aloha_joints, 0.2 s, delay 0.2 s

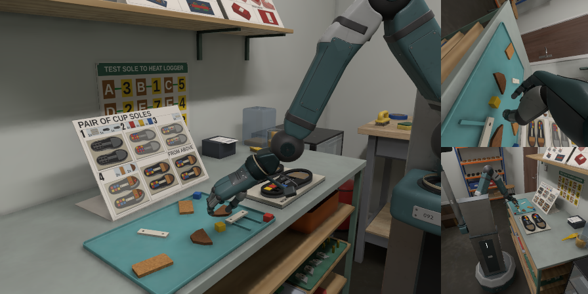R joints 58 26 130 -27 -45, 319 -445 61, -19 -51 -84, 91 -40 4, 17, tips 15 25 124, 15 70 125, 6 43 74. Torso joints 630. Base. Camera 889 52 422, -73 -64 -25, -66 75 0
[1.018, 0.461, 2.276, -0.467, -0.787, 0.18, 0.015, 0.025, 0.124, 0.015, 0.070, 0.125, 0.006, 0.043, 0.074, 0.630, 0.000, 0.000, 0.000]

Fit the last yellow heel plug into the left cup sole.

[1.009, 0.495, 2.277, -0.502, -0.871, 0.18, 0.015, 0.024, 0.124, 0.015, 0.070, 0.125, 0.006, 0.043, 0.073, 0.630, 0.000, 0.000, 0.000]
